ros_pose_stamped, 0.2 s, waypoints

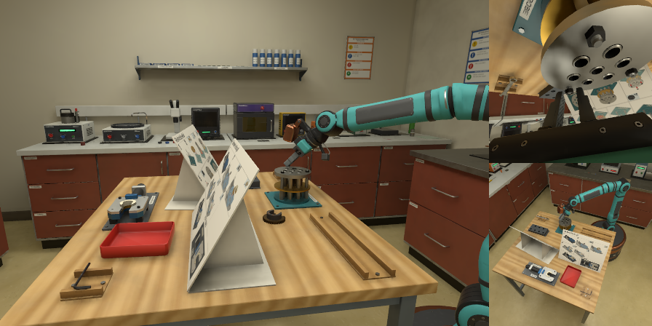R 509 -507 990, 53 -43 -73, 62 78 0, 22. Base. Camera 869 603 1262, -16 -96 -23, -99 16 0
pose: {position: {x: 0.5089, y: -0.5074, z: 0.9899}, orientation: {x: 0.306, y: 0.878, z: -0.123, w: 0.347}}
gripper: {position: 0.0220}
base: {forward: 0.0000, left: 0.0000, turn_left: 0.000}

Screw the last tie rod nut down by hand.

pose: {position: {x: 0.5097, y: -0.5069, z: 0.9905}, orientation: {x: 0.296, y: 0.885, z: -0.124, w: 0.337}}
